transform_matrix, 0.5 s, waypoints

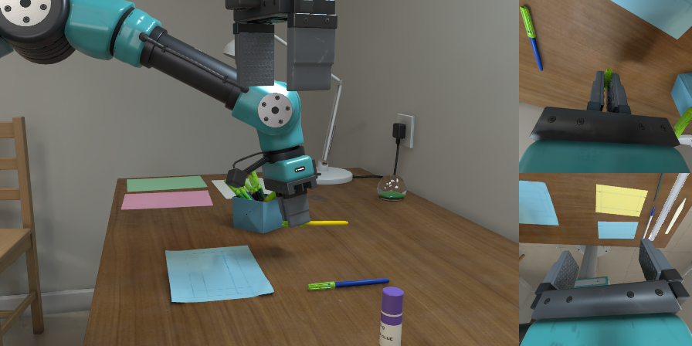R 637 -314 316, 0 0 -100, 0 -100 0, 94. L 833 -5 71, 15 -13 -98, 4 99 -12, 9. Camera 407 -750 327, 42 88 -21, 90 -43 0
right matrix: 1.000 0.000 0.000 0.637 0.000 -1.000 0.000 -0.314 0.000 0.000 -1.000 0.316; gripper: 0.094
left matrix: -0.988 0.039 0.150 0.833 0.020 0.992 -0.127 -0.005 -0.153 -0.123 -0.981 0.071; gripper: 0.009

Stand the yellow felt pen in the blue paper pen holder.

left matrix: -0.886 -0.463 -0.020 0.827 -0.427 0.832 -0.354 0.043 0.180 -0.305 -0.935 0.152; gripper: 0.000
